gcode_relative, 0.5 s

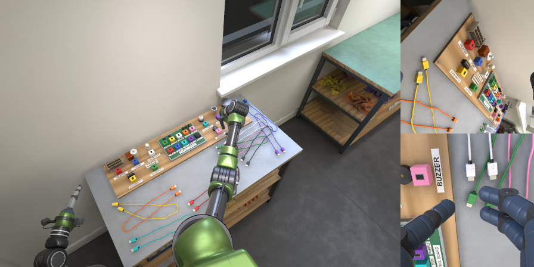R 591 -703 930, 0 -2 -100, -100 -5 1, 24, tips 0 -21 146, 12 20 147, -12 20 147. L 565 79 1026, 69 -38 -62, 44 -45 77, 126, tips 0 75 145, 12 -74 147, -12 -74 147. Base. Camera -36 -131 1995, 51 -33 -79, -56 -83 -2

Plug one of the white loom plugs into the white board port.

T1 G91 G1 X-0.1 Y-5.6 Z-4.1 A0.2 B0.0 C0.0 S23.5
T2 G91 G1 X-0.3 Y-6.2 Z0.6 A0.2 B0.0 C0.0 S126.1
M100 (base) -0.6 -4.5 -0.2
